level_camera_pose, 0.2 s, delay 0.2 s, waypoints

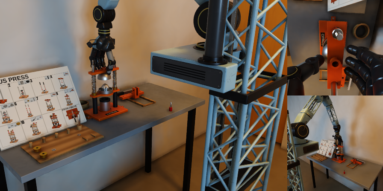R -201 380 1464, -4 100 4, -69 -5 72, 49, tips 0 -37 176, 30 35 179, 0 35 178, -30 35 179. Base. Camera 629, 0 34 94, 100 -1 0
R450595616496600504431495572049t500500500i500500500m500500500r500500500 B500500500

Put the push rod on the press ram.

R450590616496600502430496571042t500506500i500495500m500495500r500495500
